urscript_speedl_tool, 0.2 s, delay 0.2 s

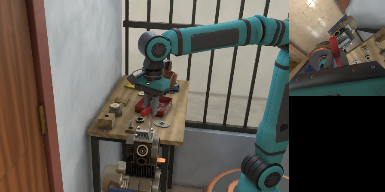R 35 500 959, -1 100 -1, -80 0 60, 18. Base. Camera 712, 1 42 91, 100 -3 0

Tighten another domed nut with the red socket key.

speedl(in_tool([0.001, 0.002, 0.000, 0.00, 0.00, 0.13]), a=5)
rq_move(255)
set_base([0.000, 0.000, 0.00])
